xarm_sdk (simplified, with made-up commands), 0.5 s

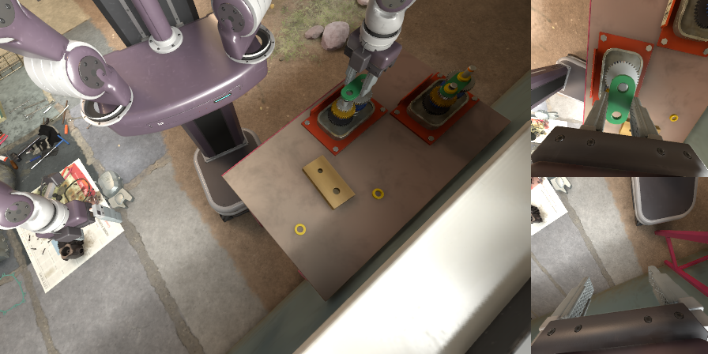R 284 -362 861, 0 0 -100, 0 100 0, 94. L 275 380 967, 1 -1 -100, 96 27 0, 38. Base. Camera 567 42 1453, -34 7 -94, 42 91 -8
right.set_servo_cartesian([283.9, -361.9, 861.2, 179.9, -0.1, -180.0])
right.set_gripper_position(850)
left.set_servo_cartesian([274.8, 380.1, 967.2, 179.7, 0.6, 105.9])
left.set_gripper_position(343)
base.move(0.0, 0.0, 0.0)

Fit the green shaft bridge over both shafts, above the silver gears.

right.set_servo_cartesian([283.7, -361.9, 861.2, 179.9, -0.1, -180.0])
left.set_servo_cartesian([274.6, 380.3, 952.7, 179.7, 0.6, 105.9])
left.set_gripper_position(3)
base.move(0.0, -0.1, 0.0)
